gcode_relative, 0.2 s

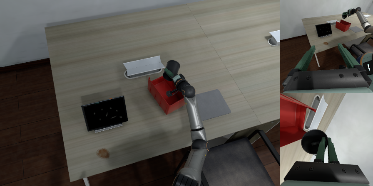R 370 -813 248, 72 -58 -38, 50 5 87, 8. L 373 63 348, 29 -87 -40, -92 -36 12, 80. Camera 176 49 1372, 20 -49 -85, -89 -46 6

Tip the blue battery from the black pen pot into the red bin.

T1 G91 G1 X-1.0 Y3.9 Z-5.7 A-7.4 B-0.2 C0.4 S0.0
